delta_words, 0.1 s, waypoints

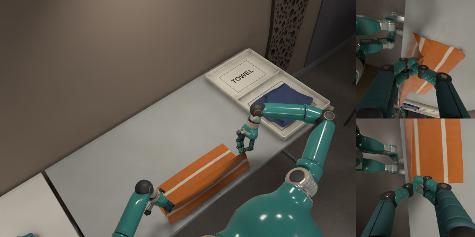R 216 1432 959, -26 91 -33, -57 13 81, 0, tips 0 -1 142, 12 4 145, -12 4 145. L -147 1443 685, 32 94 12, -73 16 66, 0, tips 0 0 141, 12 -5 145, -12 -1 143. Base. Camera 2367, -6 77 63, 100 7 0

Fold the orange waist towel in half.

R left 8 down 2 away 12 tipnear 1t500517488i500483491m500484491 L left 8 down 2 away 10 tipaway 0t500485490i500517491m500513493 B500500500
